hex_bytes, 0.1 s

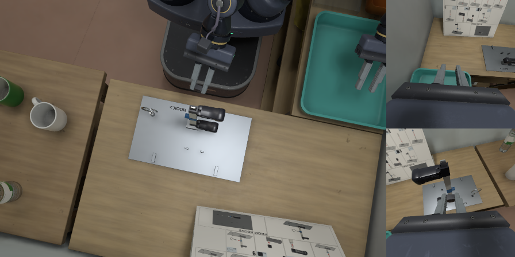R 13 850 215, -25 69 -68, -94 1 35, 19. L 441 867 220, -16 64 -75, -98 0 21, 24. Base. Camera 1104, 0 99 12, 100 0 0

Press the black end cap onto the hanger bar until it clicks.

8F57E17AB8587ED7A8FFF800800800800800800C76800800800
